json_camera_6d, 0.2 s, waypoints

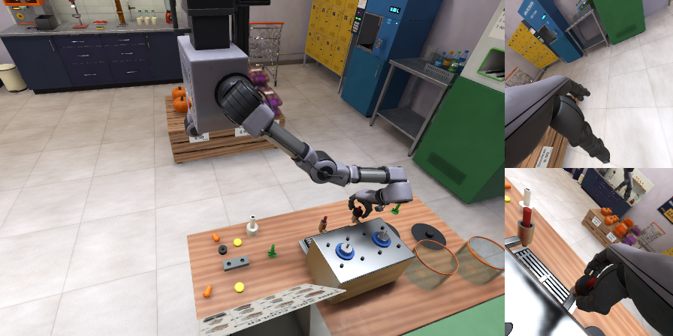R 459 189 1101, -3 77 64, -54 -55 63, 43, tips 15 18 124, 23 76 126, 5 76 125, -11 40 66, -27 38 59. L 50 -268 1487, -3 77 64, -65 48 -60, 96, tips 15 12 123, 26 -105 124, 5 -106 125, -16 -106 122, -40 -102 103. Base. Camera 1038, 3 -77 -64
{"right": {"position": [0.459, 0.189, 1.101], "rotation": [-0.839, 0.329, -0.433, -0.543, -0.552, 0.633], "gripper": 0.043, "thumb": [0.015, 0.018, 0.124], "index": [0.023, 0.076, 0.126], "middle": [0.005, 0.076, 0.125], "ring": [-0.011, 0.040, 0.066], "little": [-0.027, 0.038, 0.059]}, "left": {"position": [0.050, -0.268, 1.487], "rotation": [0.762, 0.433, -0.481, -0.646, 0.475, -0.597], "gripper": 0.096, "thumb": [0.015, 0.012, 0.123], "index": [0.026, -0.105, 0.124], "middle": [0.005, -0.106, 0.125], "ring": [-0.016, -0.106, 0.122], "little": [-0.040, -0.102, 0.103]}, "base": [0.000, 0.000, 0.000]}

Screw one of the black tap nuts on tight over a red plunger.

{"right": {"position": [0.459, 0.189, 1.101], "rotation": [-0.846, 0.322, -0.425, -0.532, -0.556, 0.638], "gripper": 0.034, "thumb": [0.015, 0.023, 0.124], "index": [0.022, 0.070, 0.126], "middle": [0.005, 0.072, 0.125], "ring": [-0.011, 0.040, 0.066], "little": [-0.027, 0.038, 0.059]}, "left": {"position": [0.050, -0.268, 1.487], "rotation": [0.762, 0.433, -0.481, -0.646, 0.476, -0.597], "gripper": 0.096, "thumb": [0.015, 0.012, 0.123], "index": [0.026, -0.105, 0.124], "middle": [0.005, -0.106, 0.125], "ring": [-0.016, -0.106, 0.122], "little": [-0.040, -0.102, 0.103]}, "base": [0.000, 0.000, 0.000]}
